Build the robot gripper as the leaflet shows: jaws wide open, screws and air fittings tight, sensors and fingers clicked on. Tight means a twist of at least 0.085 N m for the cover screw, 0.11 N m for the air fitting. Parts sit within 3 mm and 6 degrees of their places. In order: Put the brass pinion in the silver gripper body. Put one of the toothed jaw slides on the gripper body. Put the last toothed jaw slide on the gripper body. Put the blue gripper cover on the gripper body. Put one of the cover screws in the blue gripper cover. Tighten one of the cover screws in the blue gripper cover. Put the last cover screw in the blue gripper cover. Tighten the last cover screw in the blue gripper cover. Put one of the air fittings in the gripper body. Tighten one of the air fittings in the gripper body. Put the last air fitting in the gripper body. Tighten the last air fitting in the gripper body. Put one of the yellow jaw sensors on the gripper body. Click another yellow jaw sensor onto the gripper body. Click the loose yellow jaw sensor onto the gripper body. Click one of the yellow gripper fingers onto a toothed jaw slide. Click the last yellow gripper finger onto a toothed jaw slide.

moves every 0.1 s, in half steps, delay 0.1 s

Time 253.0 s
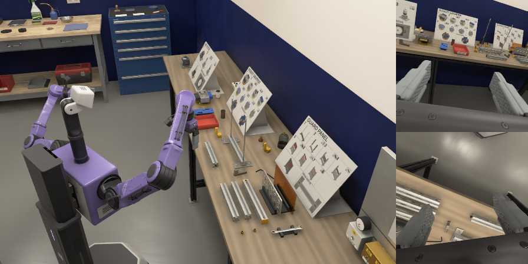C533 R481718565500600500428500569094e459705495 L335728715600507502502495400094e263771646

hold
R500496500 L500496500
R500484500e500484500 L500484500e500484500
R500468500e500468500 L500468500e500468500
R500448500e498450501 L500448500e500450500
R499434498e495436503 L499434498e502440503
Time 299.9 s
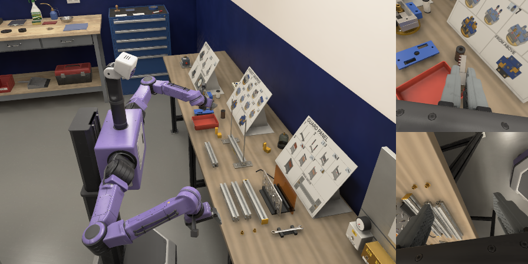C533 R502757482532590530406534496094e407736449 L516745704546557568583500444011e421717715

L484494689502446499500
L485494687502446499500
L484494686502446499500
L484496686503446501500e541482490
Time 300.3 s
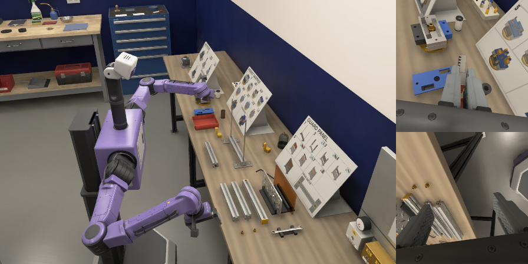C533 R502757482532590530406534496094e407736449 L513744733525557578595500469011e420718716

L485498683503446501500e557482484
L485510673503448501500
L485526659502454499500
L488546626502464499500
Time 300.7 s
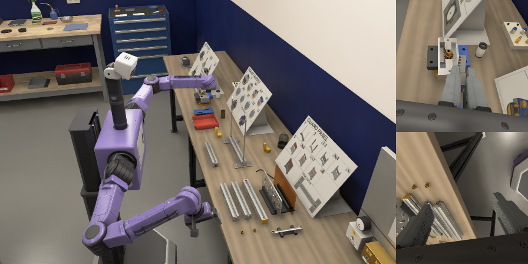C533 R501757482532590530406534496094e407736449 L511744764499557582600501501011e428715714

L490564590502474499500
L495572554502484499500
L497572528
L499552513
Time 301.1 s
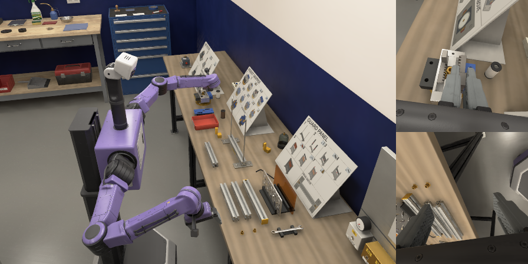C533 R502757482532590530406534496094e407736449 L509753781485557581598501518011e438716710

hold
L498512501
hold
hold
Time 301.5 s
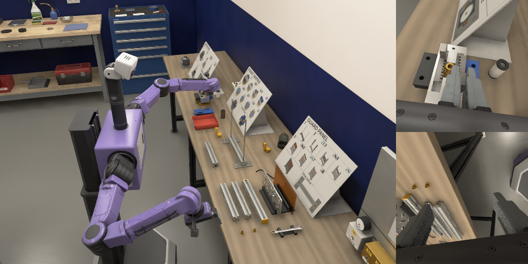C533 R502757482532590530406534496094e407736449 L509759783484556581598500520011e440718709

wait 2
L497500499
L496500498
L496502498
L496504498
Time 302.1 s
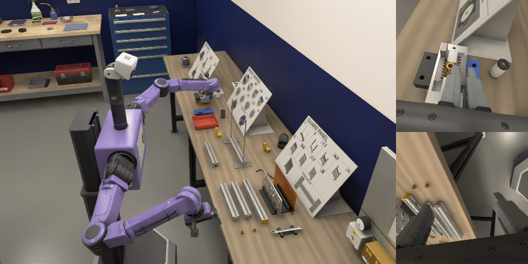C533 R502757482532590530406534496094e407736449 L509760783484556581598500520011e439718710

L499506498
L499508498
L500508500
L500510500
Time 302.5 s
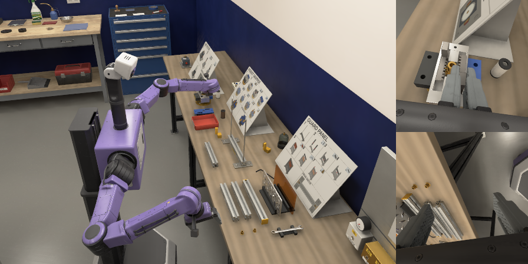C533 R502757482532590530406534496094e407736449 L508761783484556581598500520011e439718710

L500510500
L500510500
L500510500
L500510500
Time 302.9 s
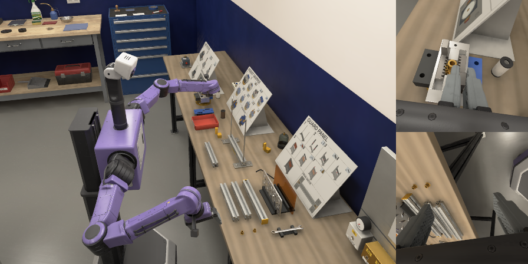C533 R502757482532590530406534496094e407736449 L508762783484556581598500520011e439719710

L499510498
L499510498
hold
hold
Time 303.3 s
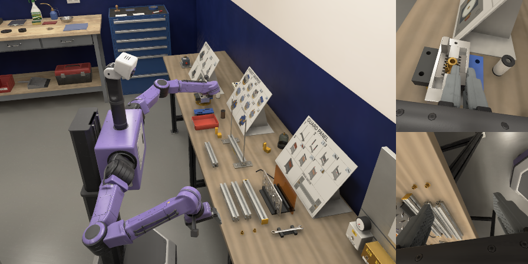C533 R502757482532590530406534496094e407736449 L508764783484556581598500520011e439719710

L500502500
hold
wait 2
L500502500500500500510
hold
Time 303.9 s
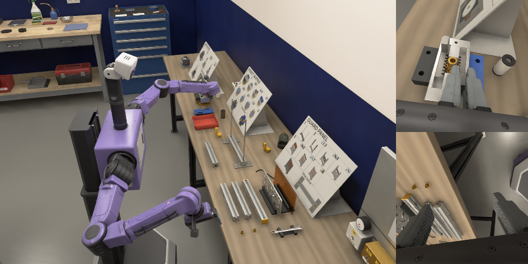C533 R501757481532590530406534496094e407736449 L508764782484556581598500519011e439719710

hold
hold
L500484500
L500456500
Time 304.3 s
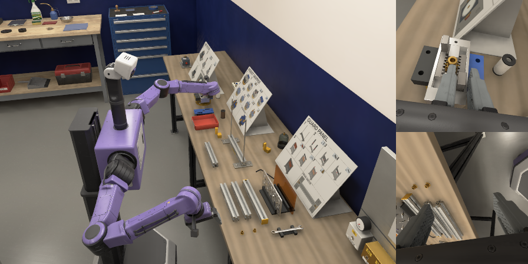C533 R502757482532590530406534496094e407736449 L508765782484556581598500519021e439719710

L504434499500512500507
L509424499498534501500
L515436497498558501515
L518460495499576498500
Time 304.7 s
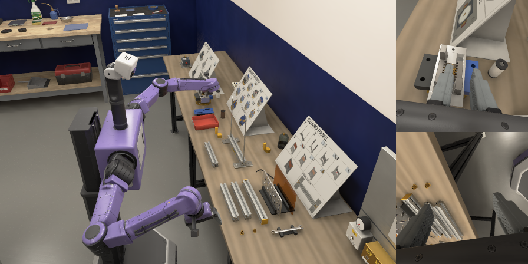C533 R502757481532590530406534496094e407736449 L509757782488556582599500514028e436717711

L519486489499586498509
L518504481499590498500
L514512467500594500508
L507516450500594500500
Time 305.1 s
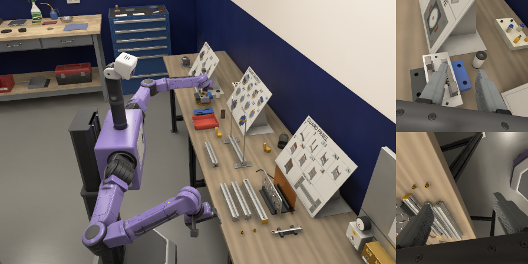C533 R501757482532590530406534495094e407736449 L511752782517557580598500479045e418722716

L498518432499594498509
L488518414499594498500e387560486
L478520399499594498508e393554480
L471520385501596497500
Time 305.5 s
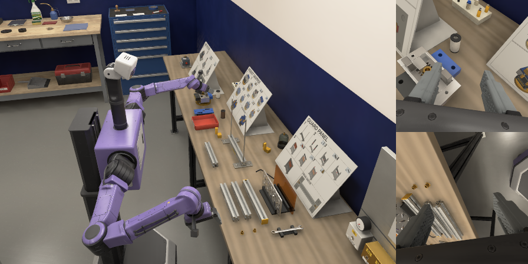C533 R501757482532590530406534496094e407736449 L512756772556558559572501430062e401731716

L466528383501590497506
L466538388501582497500
L472550411499566498500
L481562438499546498500
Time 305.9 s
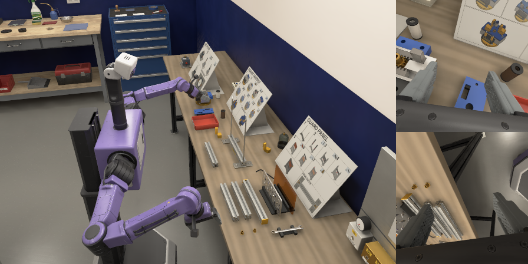C533 R501757481532590530406534496094e407736449 L507760755577558527532501405076e387738712

L488558464497528499500
L495542482
hold
hold
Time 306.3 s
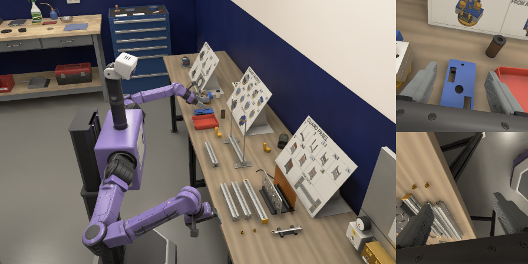C533 R502757482532590530406534496094e407736449 L505768747581557510512500401076e383742710

hold
hold
L500516500
L501532502
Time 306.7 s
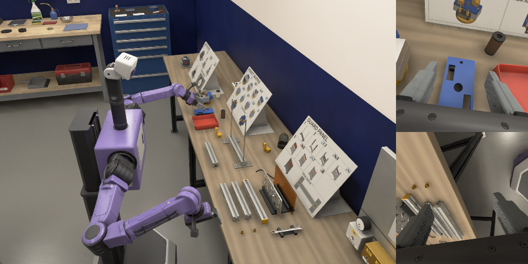C533 R502757481532590530406534496094e407736449 L505769747581558509511500401076e383742710

L501542502
L500542500
L500534500
L499526498
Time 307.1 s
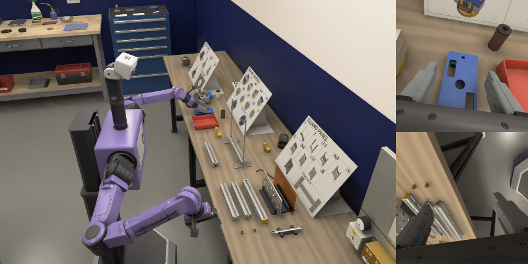C533 R502757482532590530406534496094e407736449 L505774747581558509511500401076e383743710

L500516500
hold
hold
L500500500
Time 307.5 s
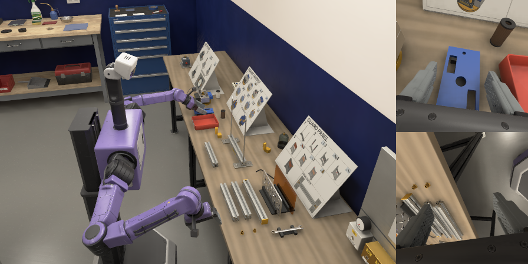C533 R501757481532590530406534496094e407736449 L505778747581558509511500401076e383744709

L500498500500498500460
L500498500500498500460
L500500500500500500460
L500500500500500500490
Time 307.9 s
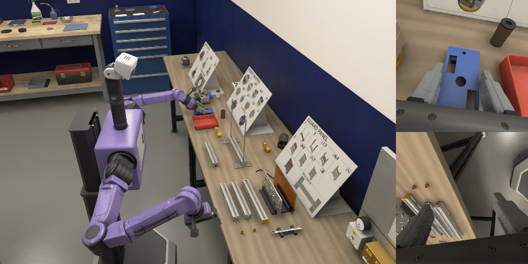C533 R502757481532590530406534496094e407736449 L505778747581558510512500401058e383743709

L500500500500500500490
L500500500500500500490
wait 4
L500472500
L500442500
L502410503500496500500
L503392508500492500500
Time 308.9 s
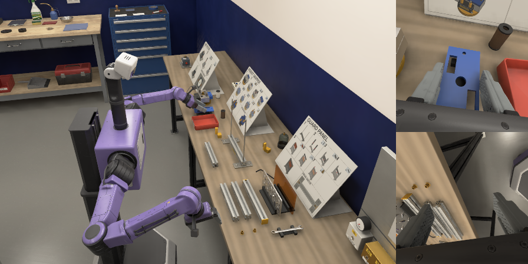C533 R502757482532590530406534496094e407736449 L505773747581558510512500401058e383743709

L507384517500486500500
L509384528500478500500
L516392549500462500500
L522406569502444499500
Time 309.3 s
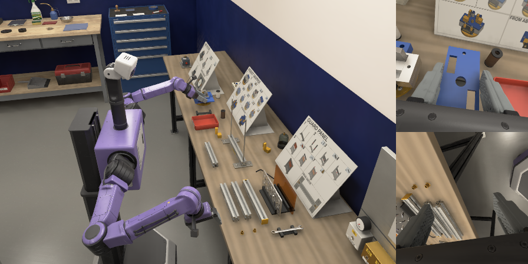C533 R502757482532590530406534496094e407736449 L506756750580558516520500402058e385740711

L525432589502428499500
L527458598502418499500
L523478595502414499500
L517488587502410499500
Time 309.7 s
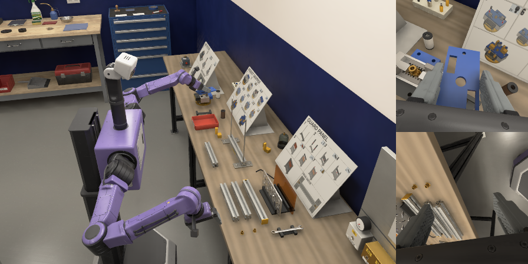C533 R501757481532590530406534496094e407736449 L510746763569558543553500415058e392734714

L508494574502410499500
L498496559503408501500
L490498543504408499500
L483500525503408501500
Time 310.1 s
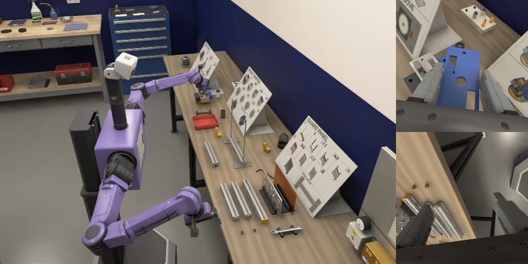C533 R502757482532590530406534496094e407736449 L511745774542559569586500449058e405727717

L477506513503410501500
L472512502502412499500
L473530496503420501500
L477550494503432501500
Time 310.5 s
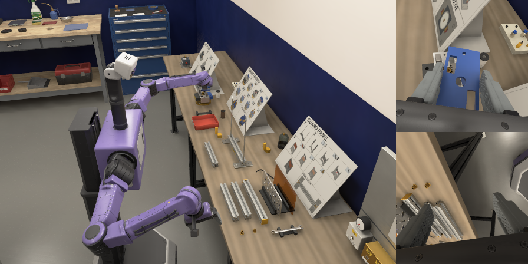C533 R502757482532590530406534496094e407736449 L508746777506558581600500493058e421721716

L482562495501452502500
L488566496
L493548497
hold
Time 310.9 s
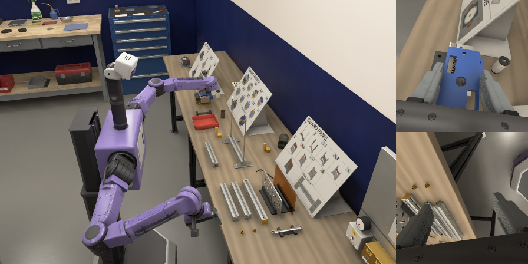C533 R502757482532590530406534496094e407736449 L505755776485557580598500518058e432719713

L497510499500498500500
hold
hold
L500500500
L499500503
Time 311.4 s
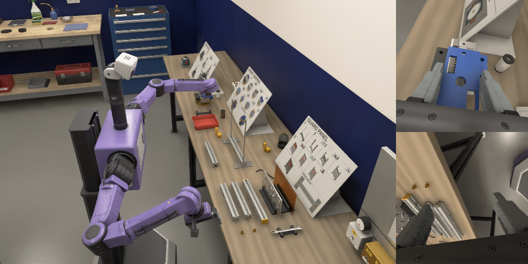C533 R502757482532590530406534496094e407736449 L505758776484557580598500520058e432719713

L497498517
L494498535
L491498552
L488500561
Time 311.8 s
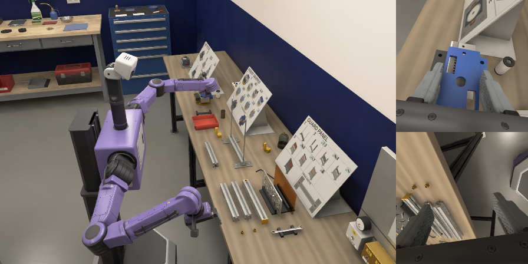C533 R502757481532590530406534496094e407736449 L504758779483558580598500520058e433719712

L488500561
L489498553
L493498536
hold
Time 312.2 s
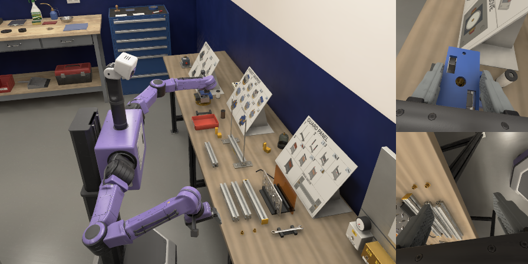C533 R502757482532590530406534496094e407736449 L503758788483558580598500520058e434720712

hold
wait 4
L500500500
L500502500
L500504500
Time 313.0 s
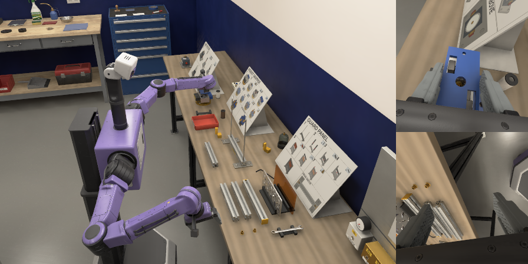C533 R502757482532590530406534496094e407736449 L502758789484557580598500520058e435720712

L500508500
L500510500
L499512498
L499512498
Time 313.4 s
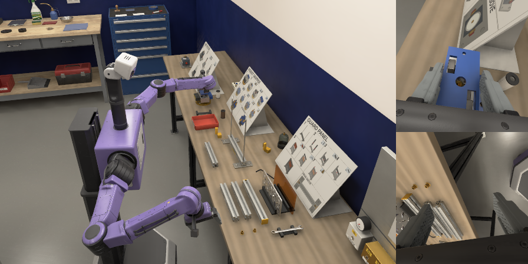C533 R502757482532590530406534496094e407736449 L502759790484557580598500520058e435720712

L499512498
L500512500
L500512500
L500512500
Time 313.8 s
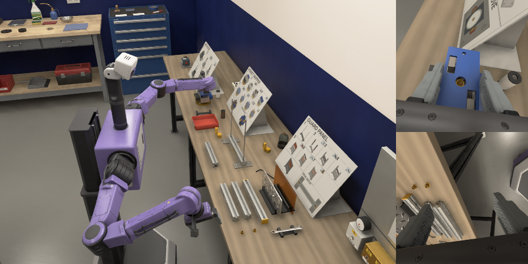C533 R502757482532590530406534496094e407736449 L502761789484557580598500520058e435721712

L500512500
L500512500
L500512500
L500512500
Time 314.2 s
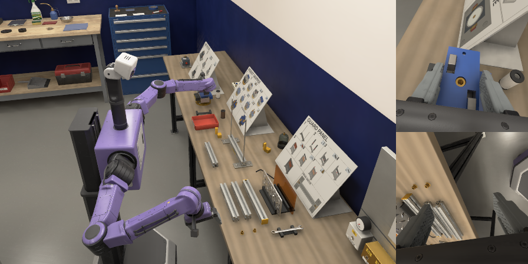C533 R502757482532590530406534496094e407736449 L502763790484557580598500520058e435721712

L500512500
L499512498
hold
hold
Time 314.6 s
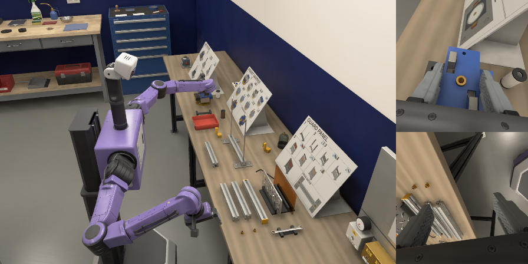C533 R502757482532590530406534496094e407736449 L502765790484557580598500520058e435722712

L500504500
hold
hold
hold
L501502502500500500500
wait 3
L501502502500500500511
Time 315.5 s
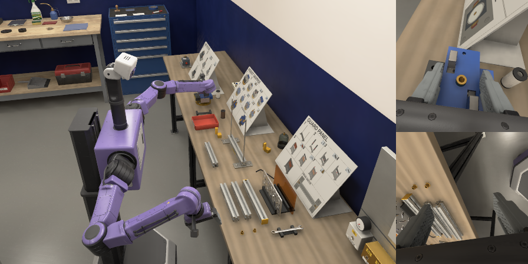C533 R501757481532590530406534496094e407736449 L502765789484557581598500520058e435722712

hold
hold
hold
R501496504498496501500 L499490496500502500500
